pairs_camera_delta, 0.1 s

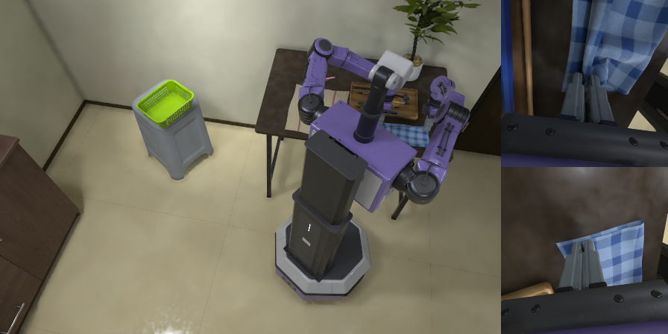R 812 -182 1764, -2 76 65, -20 63 -75, 4. L 603 -211 1793, -2 76 65, -20 63 -75, 10. Base. Camera 2186, -4 -54 -84

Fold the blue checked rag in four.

R: position x=+0 y=+0 z=+0 rotation rx=+0.1 ry=-0.2 rz=+0.1 grip=+21 | L: position x=+0 y=+0 z=+0 rotation rx=-0.2 ry=+0.0 rz=-0.1 grip=+14 | base forward=+0 left=+0 turn_left=+0.0
